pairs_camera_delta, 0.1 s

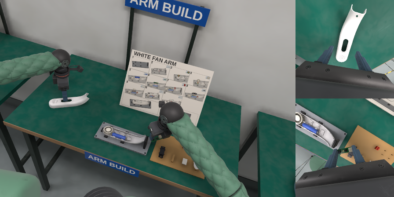R 41 163 1080, -22 51 83, 90 -22 38, 44. L -413 -26 1237, -13 71 69, 26 70 -67, 70. Base. Camera 964, 13 -71 -69

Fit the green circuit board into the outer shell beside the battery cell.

R: position x=-36 y=-16 z=+7 rotation rx=-1.1 ry=+6.7 rz=+7.4 grip=-10 | L: position x=+0 y=+0 z=+0 | base forward=+0 left=+0 turn_left=+0.0
